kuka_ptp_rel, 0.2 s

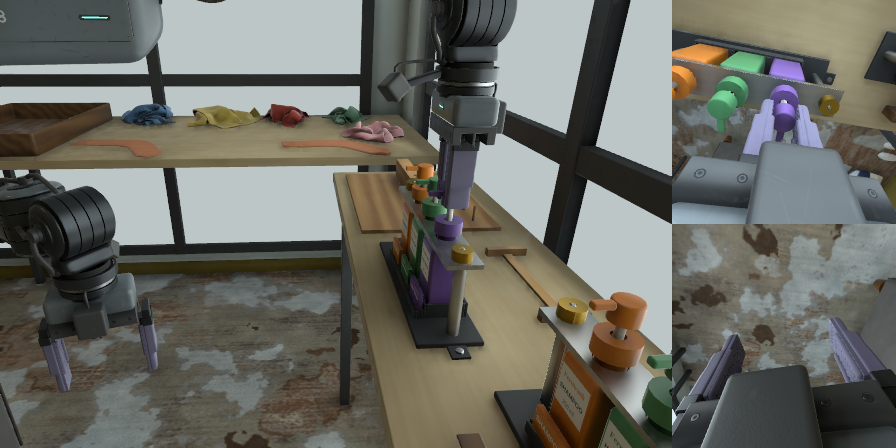R joints 7 -5 -37 91 0 -99 38, 392 24 750, 0 0 -100, 0 -100 0, 94. L joints 111 -8 121 91 61 21 -100, 496 460 973, 0 0 -100, 95 -30 0, 24. Torso joints 421. Base. Camera 938 128 1163, -85 34 -40, 37 93 1

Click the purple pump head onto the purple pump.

R: PTP_REL {A1 -0.09, A2 0.07, A3 0.00, A4 0.12, A5 0.00, A6 -0.04, A7 -0.01}
L: PTP_REL {A1 -0.63, A2 -0.03, A3 0.22, A4 0.03, A5 -0.27, A6 -0.62, A7 -0.01}
L: GRIP(12.9)
